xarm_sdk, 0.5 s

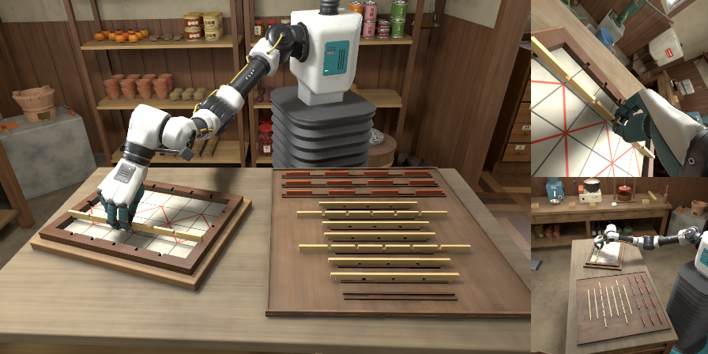R 497 -694 51, -14 -20 -97, 84 -55 -1, 1, tips 13 39 124, 21 55 125, 4 55 126, -9 38 59, -21 38 55. Base. Camera 1212 -574 531, -84 23 -50, 28 96 -3
arm.set_servo_cartesian([497.0, -693.9, 51.1, -179.4, 14.3, 56.8])
arm.set_gripper_position(8)
arm.move_thumb(13.1, 39.3, 124.4)
arm.move_index(21.2, 55.4, 124.9)
arm.move_middle(4.4, 55.0, 125.8)
arm.move_ring(-9.4, 38.0, 58.6)
arm.move_little(-20.9, 37.7, 54.6)
base.move(0.0, 0.0, 0.0)

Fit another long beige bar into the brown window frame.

arm.set_servo_cartesian([495.5, -694.2, 45.7, -181.4, 15.3, 56.4])
arm.set_gripper_position(0)
arm.move_thumb(13.5, 58.0, 117.1)
arm.move_index(20.6, 46.8, 121.4)
arm.move_middle(4.6, 47.8, 121.8)
arm.move_ring(-9.5, 38.0, 58.7)
arm.move_little(-20.3, 38.1, 54.7)
